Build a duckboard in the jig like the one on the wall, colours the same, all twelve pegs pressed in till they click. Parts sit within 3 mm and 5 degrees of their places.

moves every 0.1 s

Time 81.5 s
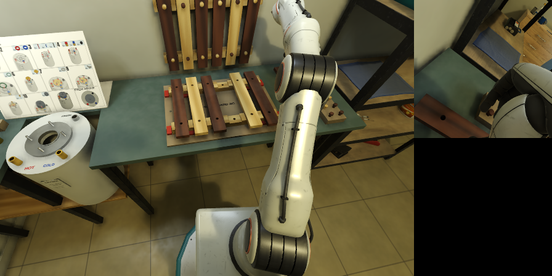C554 R603628443500600500598500519031t521530677i521603678m509562605r486557594l470556584e553559330

R502509475
R502512471
R502516476
R501517484
R500514492
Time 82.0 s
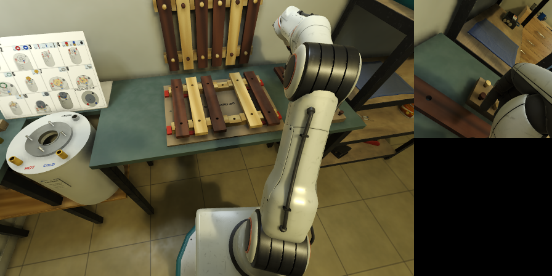C554 R604635432500600500598500519034t521528677i521605678m509562605r486557594l470556584e552550321

R499508497
R498505498
R497505499
R497504499
R497504498
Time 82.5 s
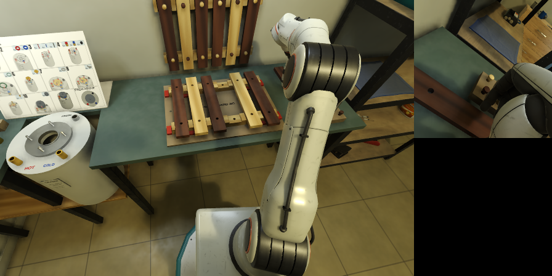C554 R603639431500600500598500519034t521528677i521605678m509562605r486557594l470556584e552550321

R497504498
R497504499
R496505499
R496506498i501499500
R495507498
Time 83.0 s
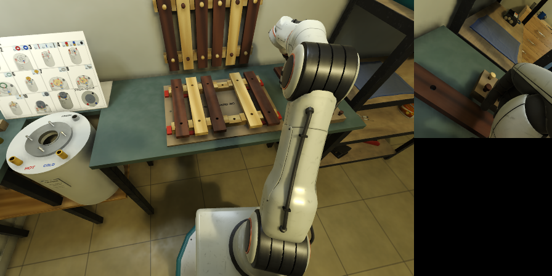C554 R602640431501600500598499519035t521528677i521607678m509562605r486557594l470556584e551550321

R495508498
R495508498
Ri501495500
Ri501494500
Ri501493500
R498507498i502492500
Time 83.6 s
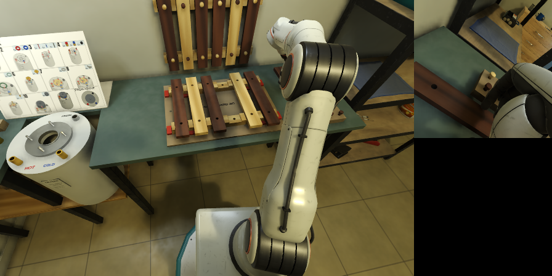C554 R601641431502600501598498519036t521528677i520609678m509562605r486557594l470556584e551550321

R498501498i502491499
R497493498i502490499
R498483499
R500474499i499500500
R501476498i499504501
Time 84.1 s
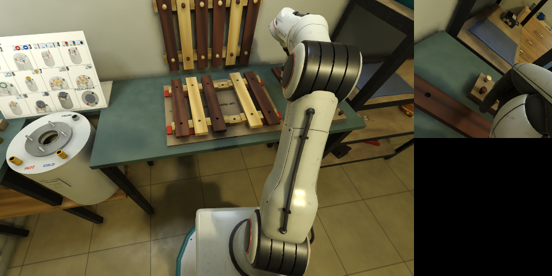C554 R600633431500600500598500519032t521528677i522600677m509562605r486557594l470556584e550548320

R500484499i499505501
R500492499
hold
hold
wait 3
R500500499
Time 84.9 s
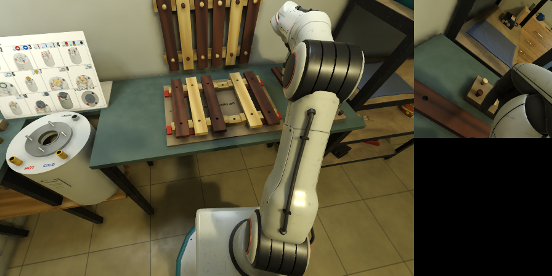C554 R600630430500600500598500519034t521528677i521604678m509562605r486557594l470556584e550548319

hold
hold
hold
R502510501501499500500
R504519502501498500500
R503518501
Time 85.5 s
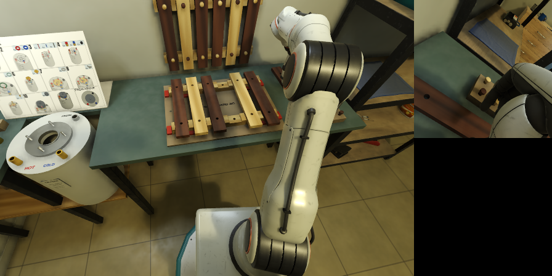C554 R601635431500600500598500520034t521528677i521604678m509562605r486557594l470555584e551548320

R500508499
R498505498
R497504499
R496504499
R497504498
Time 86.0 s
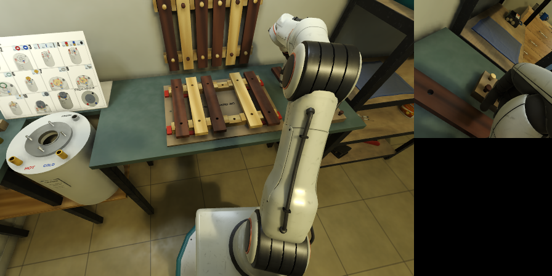C554 R600639431500600500598500520034t521528677i521604678m509562605r486557594l470556584e551549320

R497505498
R497504499
R496504499
R496506498
R496507498
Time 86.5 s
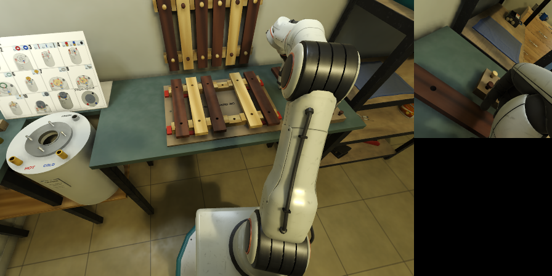C554 R599640431501600501598499520035t521528677i521607678m509562605r486557594l470555584e550549320

R496508498
R496508498i501496500
hold
Ri501494499
Ri501493499
R498506498
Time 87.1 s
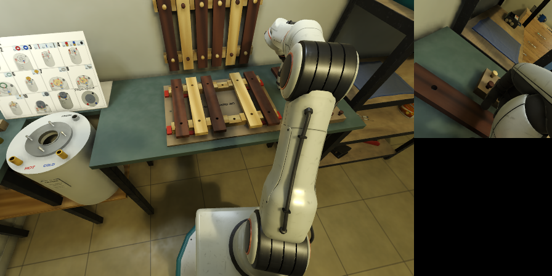C554 R598641431502600501598498520036t521528677i520609678m509562605r486557594l470556584e550549321

R501498498i502492500
R504490499i502491500
R507486500i501493500
R509488500i500501500
R506503499i499504500
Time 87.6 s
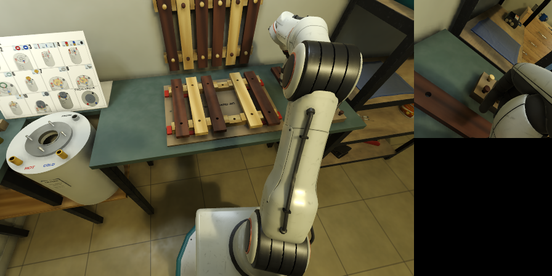C554 R600637431500600501598499520031t521528677i522600678m509562605r486557594l470555584e551548320

R502516500i499505500
R499516499
R498507499
R497501498
R497501498
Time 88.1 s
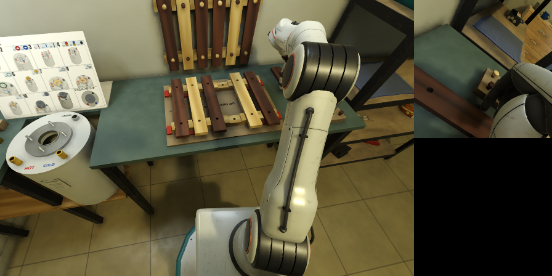C554 R601642431500600500598500520034t521528677i521605678m509562605r486557594l470555584e551549321

hold
hold
hold
Rt500507499i500495500
R500500500i500490500
Rt500506500i500495500
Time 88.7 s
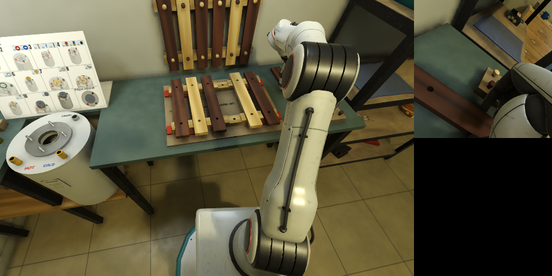C554 R600643431500600500598500520027t521533676i521601678m509562605r486557594l470556584e551550321

Rt500499500i500501500
Rt501508499i501493499m500500498r500501498l500500499
R500498499t502517496i502484496m500499495r500500496l500500496
R500487499t502522495i503478495r500500496l501501496
R499473498m500500495r500500496l501501496
R494459497500500500500t502522495i502478495m500500495r500500496l501501496
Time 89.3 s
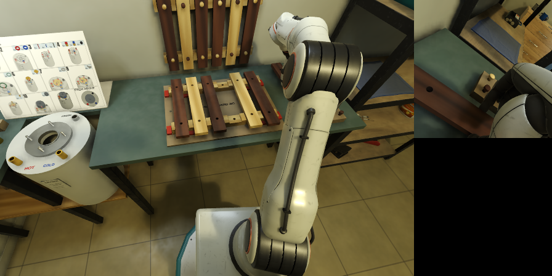C554 R600638431500600501598500520025t521534676i522600678m509561600r486557589l470556580e551548320

R486456494r500501496
R470468489i502479495m500500496r500501496l500501497
R457487483500501500500m500500496r500501496l500501497
R449497481
R448498481499501500500m500501496r500501496l500501497
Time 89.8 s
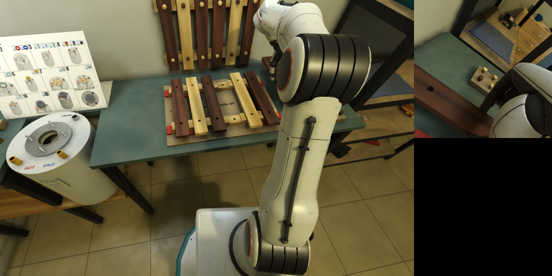C554 R580625423500600501598499519025t521534676i521599678m509561593r486558583l470558575e544541311

R448499481
R448500480
R448500480m500502498r499502499l500501499
R449499480499501501500
R448499480
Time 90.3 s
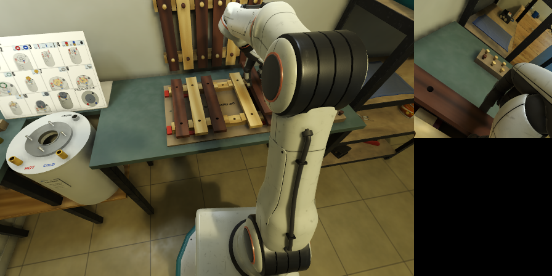C554 R553625413501600501598499518026t521534676i521599678m509564589r486560580l469560573e536536303

R449500481499501501500
R450500482
R455500483
R467499487
R476499490
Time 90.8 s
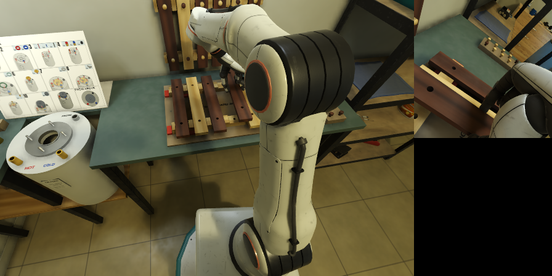C554 R530625405501600501599499517026t521534676i521599678m509564589r486560580l469560573e529535299

R488499495
R497500498500501501500
hold
hold
hold
